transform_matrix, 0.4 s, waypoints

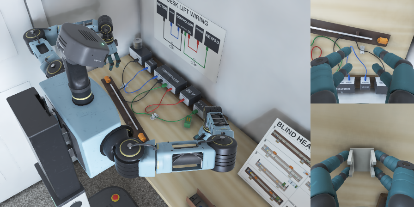R 496 -175 21, 0 0 -100, -11 99 0, 41, tips 19 -29 131, 19 28 131, -19 28 131, -19 -29 131. L 365 403 194, 0 0 -100, -1 100 0, 40, tips 19 28 131, 19 -28 131, -19 -28 131, -19 28 131. Base. Camera -169 -679 1142, 42 55 -72, 80 -60 0
right matrix: -0.994 -0.108 -0.002 0.496 -0.108 0.994 -0.003 -0.175 0.003 -0.003 -1.000 0.021; gripper: 0.041; thumb: 0.019 -0.029 0.131; index: 0.019 0.028 0.131; middle: -0.019 0.028 0.131; ring: -0.019 -0.029 0.131
left matrix: -1.000 -0.006 0.003 0.365 -0.006 1.000 0.002 0.403 -0.003 0.002 -1.000 0.194; gripper: 0.040; thumb: 0.019 0.028 0.131; index: 0.019 -0.028 0.131; middle: -0.019 -0.028 0.131; ring: -0.019 0.028 0.131
base: 0.000 0.000 0.000

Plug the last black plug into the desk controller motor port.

right matrix: -0.994 -0.107 -0.003 0.496 -0.107 0.994 -0.003 -0.175 0.003 -0.003 -1.000 0.103; gripper: 0.055; thumb: 0.019 -0.037 0.131; index: 0.019 0.036 0.131; middle: -0.019 0.037 0.131; ring: -0.019 -0.037 0.131
left matrix: -1.000 -0.006 0.003 0.365 -0.006 1.000 0.002 0.404 -0.004 0.002 -1.000 0.194; middle: -0.019 -0.029 0.131
